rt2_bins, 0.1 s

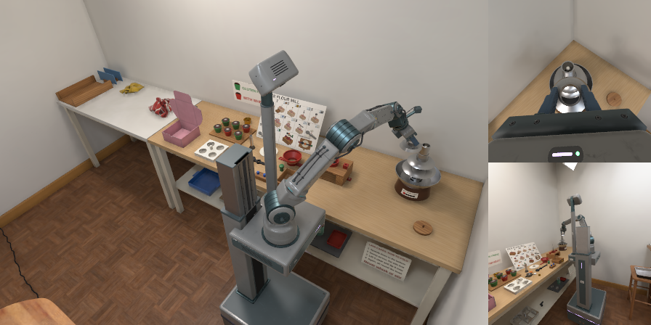R 381 615 1125, 43 45 -78, 72 -69 0, 45. Base. Camera 560 -749 2069, -51 58 -64, 80 59 -10

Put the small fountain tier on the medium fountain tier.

0 135 136 128 128 128 128 174 128 128 128
